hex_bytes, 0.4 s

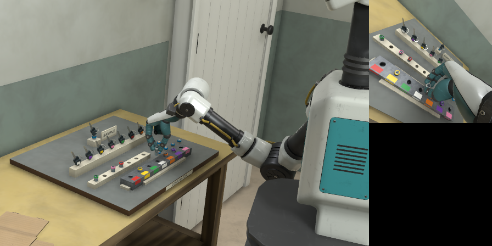R -23 679 1468, 0 100 1, -87 0 49, 6, tips 15 35 124, 24 56 126, 6 55 125, -10 41 61, -22 40 55. Base. Camera 773, 3 38 93, 100 -9 0

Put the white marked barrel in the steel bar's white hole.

7F97C98807ED7F87E6FFF8008157F57FE7F07FC80D80E8078008037F080C8007FD800800800
